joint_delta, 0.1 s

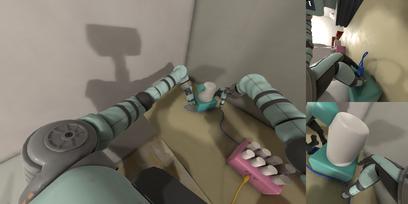R joints 83 12 -49 29 91 -69 19, 666 -2 866, -24 10 -97, 85 50 -16, 58, tips 13 -9 104, 13 87 104, 6 37 62. L joints 64 21 -17 43 117 -118 -97, 603 117 843, 34 -37 -86, 79 62 5, 18, tips 13 -18 104, 12 -61 105, 6 -37 62. Torso joints 228. Base. Head 35 42. Camera 138 49 1349, 50 43 -75, 57 -82 -8

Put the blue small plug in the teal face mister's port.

R500500500501500500501500t500500500i500500500m500500499 L489512502539515492529499t500500500i500500500m500500500 B500500500 E500500
